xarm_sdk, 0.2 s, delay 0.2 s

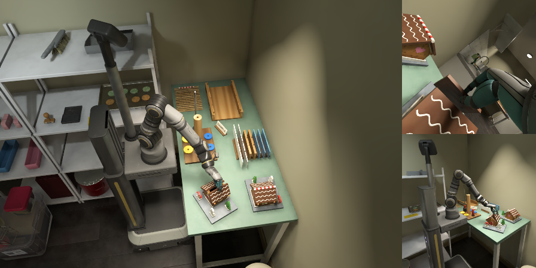R 365 -297 977, 5 -43 -90, 32 -85 43, 2, tips 12 28 105, 13 49 105, 6 36 55. Base. Camera 176 -985 2243, 10 64 -77, 99 -17 -1
arm.set_servo_cartesian([364.7, -296.9, 977.2, 154.5, 5.3, 18.2])
arm.set_gripper_position(23)
arm.move_thumb(12.3, 28.1, 104.5)
arm.move_index(13.3, 49.2, 105.4)
arm.move_middle(5.6, 36.5, 54.7)
base.move(0.0, 0.0, 0.0)

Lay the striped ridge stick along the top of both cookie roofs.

arm.set_servo_cartesian([361.4, -288.1, 980.4, 154.5, 5.3, 18.1])
arm.set_gripper_position(76)
arm.move_thumb(12.4, 24.8, 104.6)
arm.move_index(12.4, 53.6, 105.5)
arm.move_middle(5.7, 36.2, 60.8)
